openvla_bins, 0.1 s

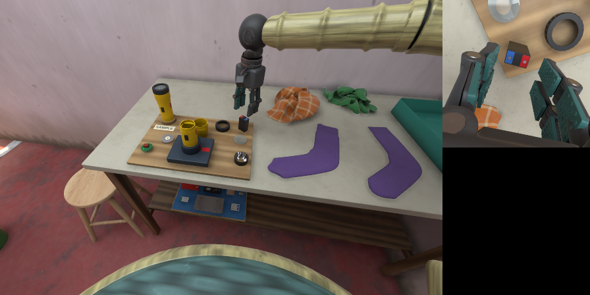R 90 -149 655, 0 70 72, -69 -52 50, 50. Camera 486, 0 -70 -72

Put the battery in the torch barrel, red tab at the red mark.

128 129 129 128 128 127 99
